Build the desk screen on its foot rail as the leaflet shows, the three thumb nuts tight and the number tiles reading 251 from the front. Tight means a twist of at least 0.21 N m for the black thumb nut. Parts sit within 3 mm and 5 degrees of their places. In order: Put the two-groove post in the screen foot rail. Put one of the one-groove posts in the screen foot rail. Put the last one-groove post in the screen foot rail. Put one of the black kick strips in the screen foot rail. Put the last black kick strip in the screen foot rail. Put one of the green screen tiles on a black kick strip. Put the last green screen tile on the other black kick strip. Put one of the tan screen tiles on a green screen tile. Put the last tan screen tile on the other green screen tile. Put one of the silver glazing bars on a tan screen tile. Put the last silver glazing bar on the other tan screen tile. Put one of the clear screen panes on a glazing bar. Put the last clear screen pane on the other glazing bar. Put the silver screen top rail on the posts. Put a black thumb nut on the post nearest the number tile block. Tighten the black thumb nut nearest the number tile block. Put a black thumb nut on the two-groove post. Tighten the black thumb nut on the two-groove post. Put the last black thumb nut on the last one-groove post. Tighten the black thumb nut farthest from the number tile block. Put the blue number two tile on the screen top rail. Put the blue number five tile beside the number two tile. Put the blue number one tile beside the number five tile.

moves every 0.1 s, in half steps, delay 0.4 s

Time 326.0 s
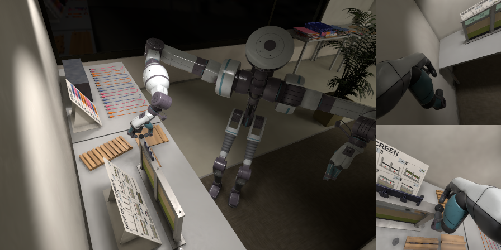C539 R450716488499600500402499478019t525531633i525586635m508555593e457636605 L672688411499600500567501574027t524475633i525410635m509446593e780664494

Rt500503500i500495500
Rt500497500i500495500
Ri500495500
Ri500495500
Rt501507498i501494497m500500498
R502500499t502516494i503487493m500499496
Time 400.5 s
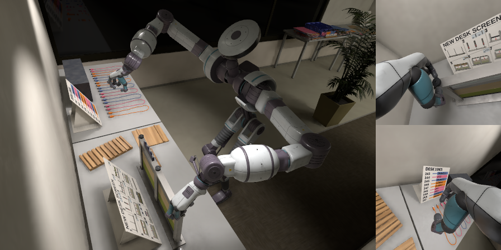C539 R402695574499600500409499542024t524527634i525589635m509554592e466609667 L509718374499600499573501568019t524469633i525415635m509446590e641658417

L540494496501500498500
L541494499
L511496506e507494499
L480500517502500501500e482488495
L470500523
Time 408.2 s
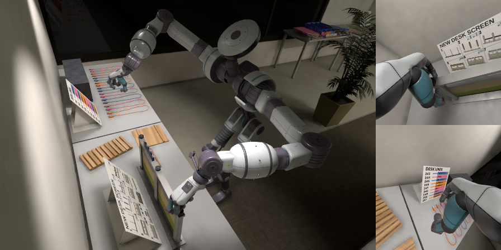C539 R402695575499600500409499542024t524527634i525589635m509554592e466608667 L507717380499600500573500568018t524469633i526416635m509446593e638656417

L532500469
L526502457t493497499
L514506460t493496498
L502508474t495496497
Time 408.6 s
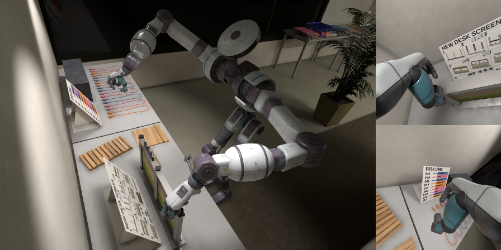C539 R401696575500600500409500542024t524527634i525589635m509554592e466609667 L504717374500600501573500568020t529470634i526415635m509446593e637656417

Lt500499499
hold
Lt502501501
hold
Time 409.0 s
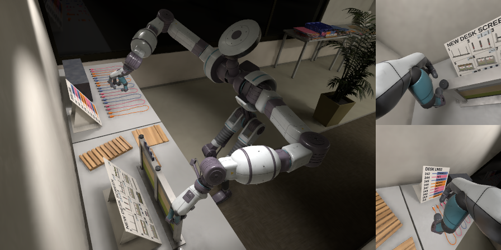C539 R402695574499600500409499542024t524527634i525589635m509554592e466609667 L510717367499600501573500568018t522468633i526415635m509446593e639657417

hold
hold
L501502498
hold
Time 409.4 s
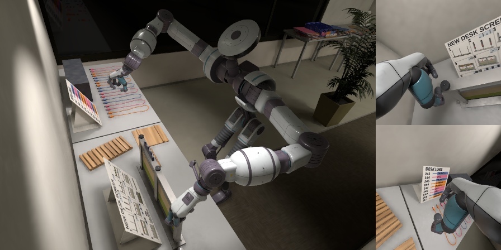C539 R402695575499600500409499542024t524527634i525589635m509554592e466608667 L509717368499600500573500568018t523468633i526415635m509446593e639657417

hold
L500500500
hold
L504502502
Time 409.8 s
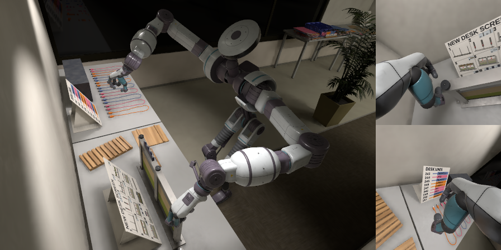C539 R401695574500600500409499542024t524527634i525589635m509554592e466608667 L509717367499600500573500568018t524468633i526415635m509446593e639657417

L526500524
L545500544
L529498544
L493498530
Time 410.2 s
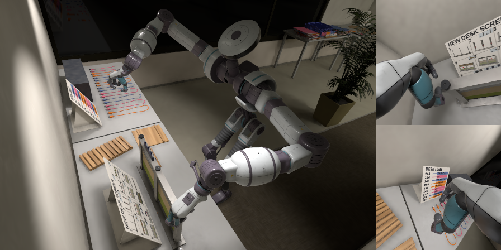C539 R402695574499600500409499542024t524527634i525589635m509554592e466608667 L509717367499600500573500568018t524468633i526415635m509446593e639657417

L470500523
L466502527
L472500537i501504499
L479500536i501506498e485490494
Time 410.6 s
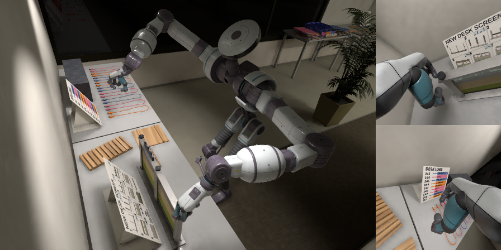C539 R402695574499600500409499542024t524527634i525589635m509554592e466608667 L515717374499600500573501568019t524468633i525413636m509446593e646658418

L467498503
L454498467
L473502457i500500501
L506504467i500499501
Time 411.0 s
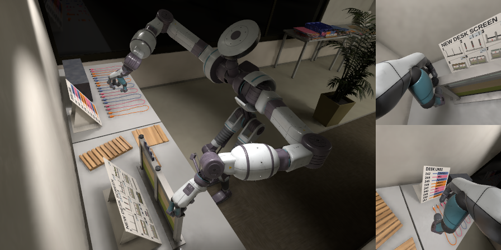C539 R401696574500600500409500542024t524527634i525589635m509554592e466609667 L508718380499600501573500568019t524469633i525414635m509446593e642657418

L528500476
L533502472i500499500
L529504461t494498499
L524506458t493496498
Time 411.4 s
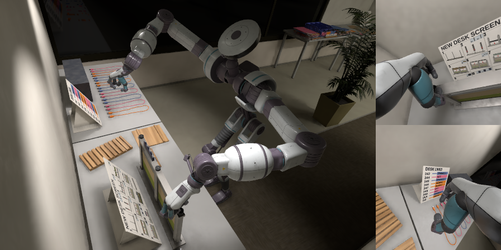C539 R401696574500600500409500542024t524527634i525589635m509554592e466609667 L503717374500600501573500568019t527470634i526416635m509446593e636656416

L534506491t494496497
L545504530t498498499
L527498543t501500500
L494494533t502501501
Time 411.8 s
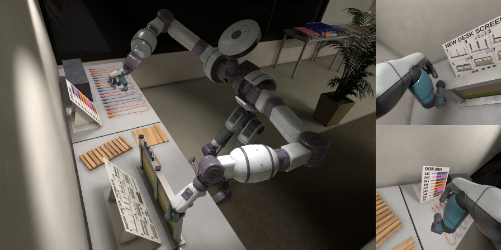C539 R402695575499600500409499542024t524527634i525589635m509554592e467609667 L510717369499600500573500568020t524470634i526415635m509446593e640657417

L472498524e477490493
L468504526e476488494
L473502535i501505499
L479500536i501506498
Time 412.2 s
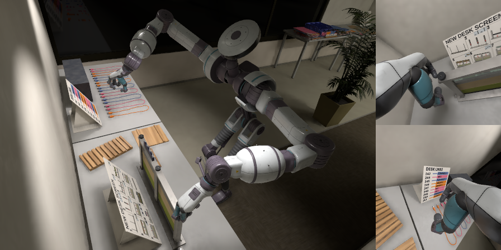C539 R402695575499600500409499542024t524527634i525589635m509554592e466608667 L514717374499600500573501568019t523468633i525413636m509446593e646659418

L466498505i501506498
L453498469
L473502457i500500501
L508504468i499498501
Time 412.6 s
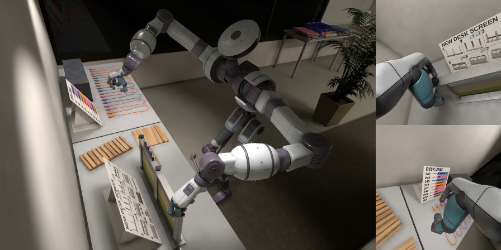C539 R401696574500600500409500542024t524527634i525589635m509554592e466608667 L508718380499600501573500568019t524469633i525413636m509446593e642657418

L530502477
L534500473i500499500
L528502463t494498499
L524504458t493496498
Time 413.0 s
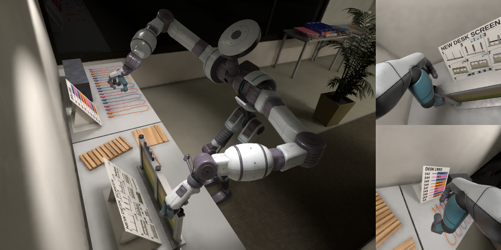C539 R401696574500600500409500542024t524527634i525589635m509554592e466608667 L503717374500600501573500568019t527470634i525416635m509446593e636656416

L534508491t494496498
L544506527t498497498
L527498543t501500500
L493494535e496492498
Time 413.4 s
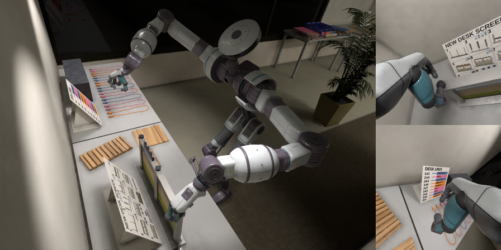C539 R402695575499600500409499542024t524527634i525589635m509554592e466608667 L510717369499600500573500568020t524470634i525415635m509446593e640657417

L472496524t502501501
L467502525
L474504536i501505498
L479500536i501506498
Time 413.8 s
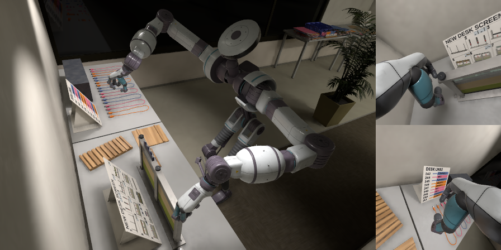C539 R402695575499600500409499542024t524527634i525589635m509554592e466608667 L514717374499600500573501568019t523468633i525413636m509446593e646658418

L468496506
L456498468i501504499
L473502457i500499500
L506504467i500498501
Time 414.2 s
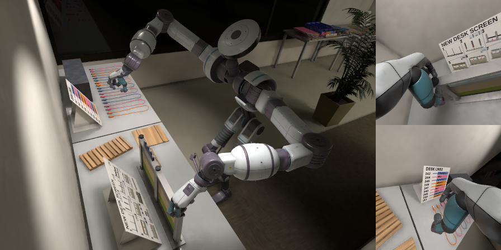C539 R401696574500600500409500542024t524527634i525589635m509554592e466608667 L508718380499600501573500568019t524469634i525414635m509446593e642657418

L528502476
L533502474
Re502500501 L528502463t493498499e514496503
L524504458t492497498
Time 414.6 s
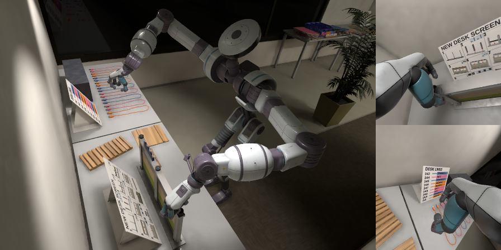C539 R401696574500600500409500542024t524527634i525589635m509554592e466608667 L503717374500600501573500568019t527470634i526416635m509446593e636656416

L535506489t493496497
L546506528
L527500543t501500500
L494494533t502501501
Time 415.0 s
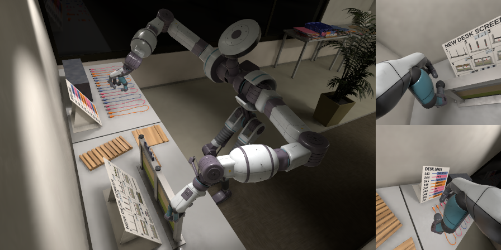C539 R402695575499600500409499542024t524527634i525589635m509554592e467608667 L509717369499600500573500568020t524471634i526415635m509446593e639656417

L472498524t502501501
L466502527
L470502536i501504498
L473500540i501506498
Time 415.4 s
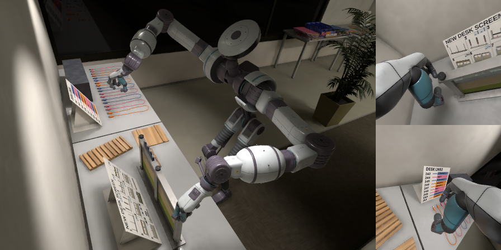C539 R402695574499600500409499542024t524527634i525589635m509554592e467608667 L514717374499600500573501568019t523468633i525413636m509446593e646658418

L464496508i501507498
L455496470i500503499e445484489
Re498506504 L476500456i500499500
L507504465i500498501
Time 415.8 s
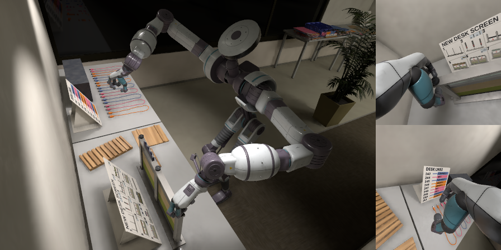C539 R401696574500600500409499542024t524527634i525589635m509554592e467608667 L508718379499600501573500568019t524469633i525413635m509446593e642657418

L530506477
L533504472
L531506462t493501500
L528506458t492502501
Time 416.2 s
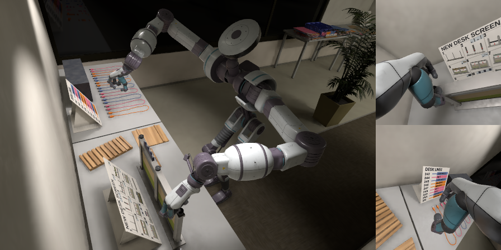C539 R401696575500600500409500542024t524527634i525589635m509554592e466609667 L503717374499600501573500568018t528469633i526415635m509446593e636656416

L526508484t485501500
L524512515t481499499e523500503
L521512520t479500499
L520508506t480504500
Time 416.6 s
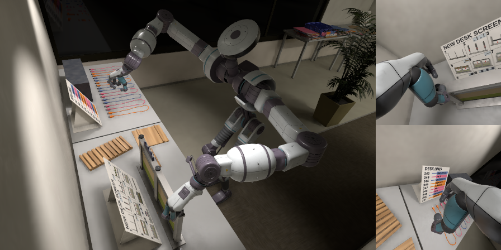C539 R401695576500600500409500542024t524527634i525589635m509554592e467609668 L505716372499600500573500568019t539470634i526415635m509446593e637657417

Lt489501499
Lt502500500
Lt507500501
Lt508500501
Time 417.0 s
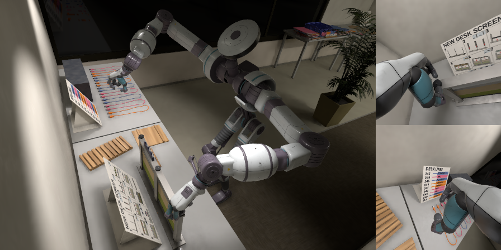C539 R402695574500600500409499541024t524527634i525589635m509554592e466609667 L510718374499600500573500569018t519469633i526415635m509446593e641657417

hold
L499498502
L498498504
L495498504
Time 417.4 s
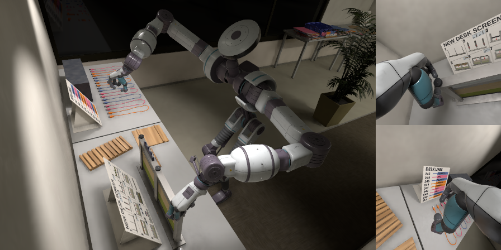C539 R401695575500600500409500542024t524527634i525589635m509554592e466609667 L509718374499600500573500568018t523469633i526415635m509446593e641657417

hold
hold
hold
hold
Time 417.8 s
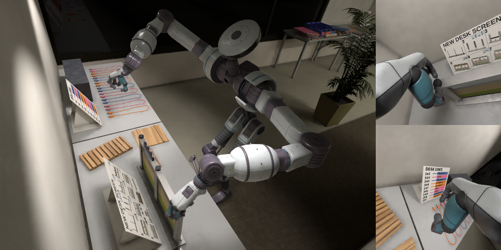C539 R402695574499600500409499542024t524527634i525589635m509554592e466609667 L509717375499600500573500568019t524469634i526415635m509446593e640657417

Lt500504500i499496500
hold
hold
hold
hold
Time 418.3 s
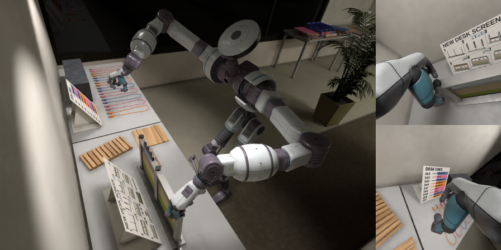C539 R402695574499600500409499542024t524527634i525589635m509554592e466609667 L508717375499600500573500568019t524469634i526415635m509446593e640657417

hold
hold
L503500499
L504500497
L504500497
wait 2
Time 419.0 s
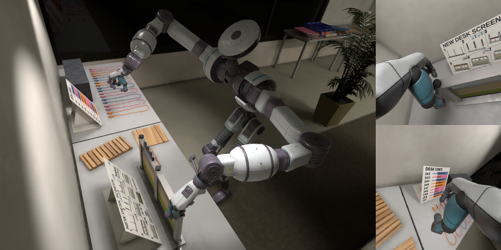C539 R402695574499600500409499542024t524527634i525589635m509554592e466609667 L508717375499600500573500568024t524473634i525411635m509446593e640657417

L498502499
hold
L498502499
L500502500498500499500
hold
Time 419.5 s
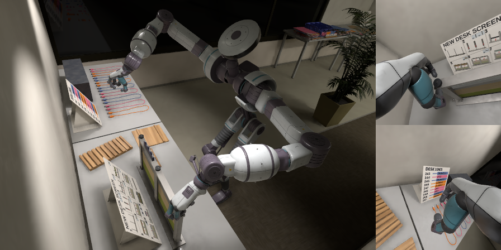C539 R402695574499600500409499542024t524527634i525589635m509554592e466609667 L509717375499600500573500568024t524473634i525411635m509446593e641657417

L500500500
hold
Lt500496500i501504500
Lt500495500i501505500
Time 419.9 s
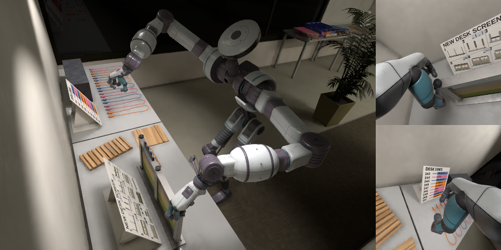C539 R402695574499600500409499542024t524527634i525589635m509554592e466609667 L509718374500600500573500568024t524473634i525411635m509446593e640657417

Li501505500
Lt500497500i500505500
Li500505500
Lt500498500i501505500
Lt500498500i501505500
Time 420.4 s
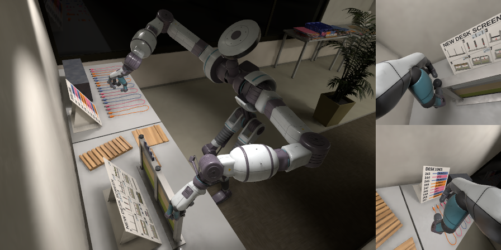C539 R402695574499600500409499542024t524527634i525589635m509554592e466609667 L509718374500600500573500568019t524469634i526415635m509446593e640657417

Lt500497500i501505500
Lt500501500i500501500
Lt500494497i501507496m500500498
Lt501485493i502514492m500501496
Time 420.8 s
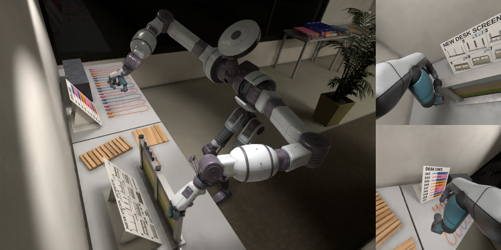C539 R402695574499600500409499542024t524527634i525589635m509554592e466609667 L509718374500600500573500568013t524466634i526421635m509446593e640657417

Lt502479490i504520489
Lt502481491m500500496
Lt502480491i503521489m500500496
Lt501480491m500500496
Lm500500496
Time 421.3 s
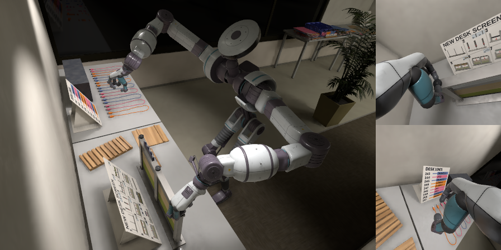C539 R402695574500600500409499542024t524527634i525589635m509554592e466609667 L509718374500600500573501568009t524464632i527423635m509446589e640657417

Lt502480491i501521488m500500496
L500500500500504500500
L501500498501516498500m500500497
L501500498501532498500
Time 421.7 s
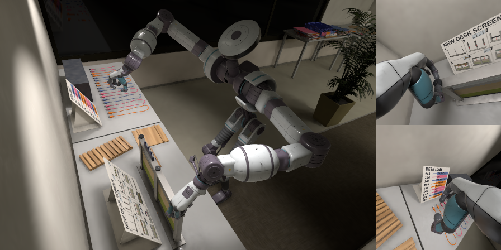C539 R402695574499600500409499542024t524527634i525589635m509554592e466609667 L509718374499600500573501568008t524463633i529423636m509446584e640657417

L499500497500540500500m500499498
L498502499502542501500
L498502499502542501500m500498499
L497502501500544500500
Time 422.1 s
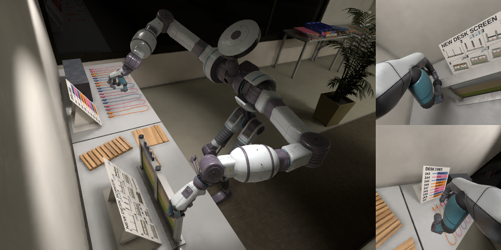C539 R402695575500600500409499542024t524527634i525589635m509554592e466609667 L508718374500600500580500560009t525463633i526423636m509446580e641657417

L497502501499544502500
L497502501499544502500e488494496
L497502501501544503500
L496500503500540500500
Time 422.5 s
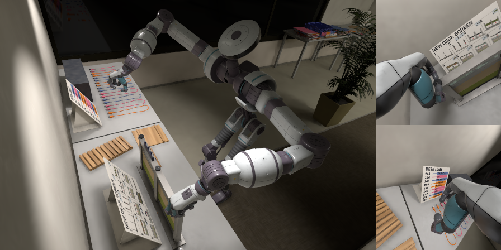C539 R402695574499600500409499542024t524527634i525589635m509554592e466609667 L508718374500600500594500535010t527463633i526423636m509444579e640658417

L496502503500526500500
L496502503500512500500
hold
L499502502
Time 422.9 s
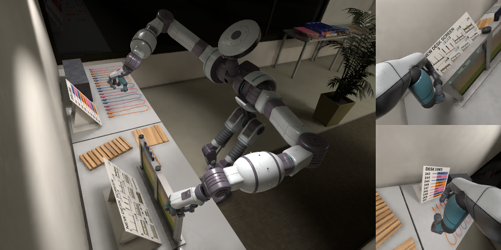C539 R402695574499600500409499542024t524527634i525589635m509554592e466609667 L508718374500600500600500507010t528464633i526423636m509444579e637657417

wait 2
L498502504500518500500
L498502504499536502500
L496502503501544503500
L495502504502542501500t497479490i505522487
